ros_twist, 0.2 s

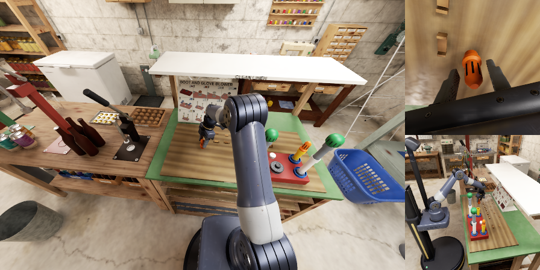R 551 221 61, -13 23 -97, -87 -49 0, 49. Base. Camera 21 163 703, 68 8 -73, 11 -99 0

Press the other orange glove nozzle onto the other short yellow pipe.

twist: {linear: {x: 0.000, y: 0.000, z: 0.000}, angular: {x: 0.00, y: 0.00, z: 0.00}}
gripper: {position: 0.049}
cmd_vel: {linear: {x: 0.000, y: 0.000}, angular: {z: 0.00}}
